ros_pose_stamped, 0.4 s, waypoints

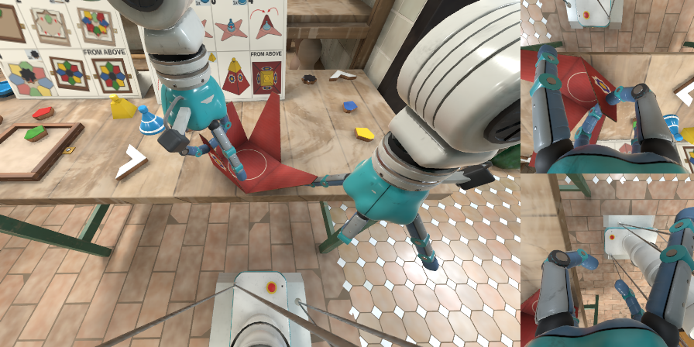R 248 -152 893, -5 -5 -100, -71 70 -1, 36, tips 0 -25 111, 96 0 109, 0 25 111, -95 0 110. L 363 90 930, 1 1 -100, -72 70 0, 0, tips 0 6 110, 83 0 118, 0 -5 110, -81 0 120. Base. Head 0 55. Camera 148 0 1161, 57 0 -82, 0 -100 0
right_pose: {position: {x: 0.2479, y: -0.1515, z: 0.8929}, orientation: {x: 0.385, y: -0.922, z: 0.016, w: 0.032}}
right_gripper: {position: 0.0361}
right_thumb: {thumb_x: 0.0000, thumb_y: -0.0248, thumb_z: 0.1114}
right_index: {index_x: 0.0963, index_y: 0.0000, index_z: 0.1085}
right_middle: {middle_x: 0.0000, middle_y: 0.0246, middle_z: 0.1112}
right_ring: {ring_x: -0.0951, ring_y: 0.0000, ring_z: 0.1096}
left_pose: {position: {x: 0.3627, y: 0.0896, z: 0.9304}, orientation: {x: -0.390, y: 0.921, z: 0.005, w: 0.007}}
left_gripper: {position: 0.0000}
left_thumb: {thumb_x: 0.0000, thumb_y: 0.0065, thumb_z: 0.1102}
left_index: {index_x: 0.0834, index_y: 0.0000, index_z: 0.1182}
left_middle: {middle_x: 0.0000, middle_y: -0.0046, middle_z: 0.1101}
left_ring: {ring_x: -0.0814, ring_y: 0.0000, ring_z: 0.1197}
base: {forward: 0.0000, left: 0.0000, turn_left: 0.000}
head: {pan: -0.001, tilt: 0.959}

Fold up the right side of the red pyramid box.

right_pose: {position: {x: 0.2660, y: -0.1286, z: 0.9172}, orientation: {x: 0.385, y: -0.922, z: 0.016, w: 0.032}}
right_gripper: {position: 0.0363}
right_thumb: {thumb_x: 0.0000, thumb_y: -0.0255, thumb_z: 0.1115}
right_index: {index_x: 0.0964, index_y: 0.0000, index_z: 0.1088}
right_middle: {middle_x: 0.0000, middle_y: 0.0252, middle_z: 0.1115}
right_ring: {ring_x: -0.0972, ring_y: 0.0000, ring_z: 0.1075}
left_pose: {position: {x: 0.3624, y: 0.0897, z: 0.9282}, orientation: {x: -0.390, y: 0.921, z: 0.006, w: 0.005}}
left_thumb: {thumb_x: 0.0000, thumb_y: -0.0009, thumb_z: 0.1041}
left_index: {index_x: 0.0803, index_y: 0.0000, index_z: 0.1201}
left_middle: {middle_x: 0.0000, middle_y: 0.0069, middle_z: 0.1012}
left_ring: {ring_x: -0.0850, ring_y: 0.0000, ring_z: 0.1172}
base: {forward: -0.0002, left: 0.0000, turn_left: 0.000}
head: {pan: -0.003, tilt: 0.959}
